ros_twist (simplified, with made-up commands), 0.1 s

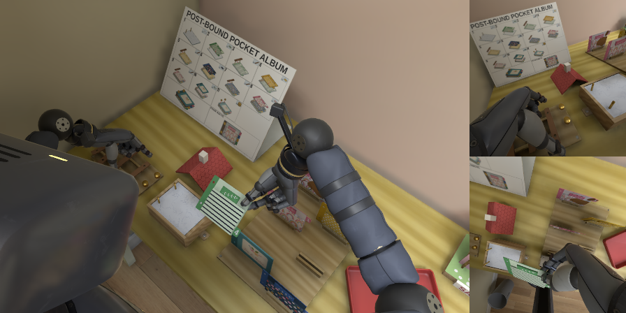R 447 -28 182, -61 55 -57, 48 -31 -82, 0, tips 15 42 124, 23 54 126, 6 54 125, -10 42 56, -22 42 51. L 474 316 59, -11 -40 -91, -96 26 0, 66, tips 15 9 124, 15 -99 126, 6 -44 74, -10 -40 66, -21 -39 59. Base. Camera 61 -177 896, 54 26 -80, 45 -89 2

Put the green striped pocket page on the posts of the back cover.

right_twist: {linear: {x: 0.008, y: 0.149, z: -0.067}, angular: {x: 0.09, y: 0.65, z: -0.07}}
right_gripper: {position: 0.000}
right_thumb: {thumb_x: 0.000, thumb_y: 0.000, thumb_z: 0.000}
right_index: {index_x: 0.000, index_y: 0.000, index_z: 0.000}
right_middle: {middle_x: 0.000, middle_y: 0.000, middle_z: 0.000}
right_ring: {ring_x: 0.000, ring_y: 0.000, ring_z: 0.000}
right_little: {little_x: 0.000, little_y: 0.000, little_z: 0.000}
left_twist: {linear: {x: 0.000, y: 0.000, z: 0.000}, angular: {x: 0.00, y: 0.00, z: 0.00}}
left_gripper: {position: 0.066}
left_thumb: {thumb_x: 0.000, thumb_y: 0.000, thumb_z: 0.000}
left_index: {index_x: 0.000, index_y: 0.000, index_z: 0.000}
left_middle: {middle_x: 0.000, middle_y: 0.000, middle_z: 0.000}
left_ring: {ring_x: 0.000, ring_y: 0.000, ring_z: 0.000}
left_little: {little_x: 0.000, little_y: 0.000, little_z: 0.000}
cmd_vel: {linear: {x: 0.000, y: 0.000}, angular: {z: 0.00}}
